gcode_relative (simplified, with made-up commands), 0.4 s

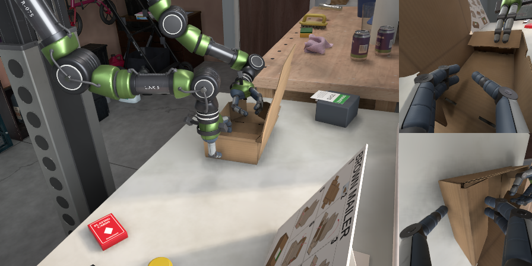R 532 -7 55, 1 61 -79, 0 79 61, 67, tips 0 -42 145, 12 43 146, -12 42 146. L 563 192 70, 52 -81 -29, -85 -46 -25, 22, tips 0 20 145, 12 -19 146, -12 -19 146. Base. Camera 884 -858 607, -39 78 -49, 91 40 -8

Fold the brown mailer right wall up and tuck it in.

T1 G91 G1 X0.3 Y0.5 Z-8.4 A-10.1 B0.3 C0.1 S42.3
T1 M100 (thumb) 0.0 4.4 0.0
T1 M100 (index) 0.0 -2.7 0.1
T1 M100 (middle) 0.0 -3.4 -0.1
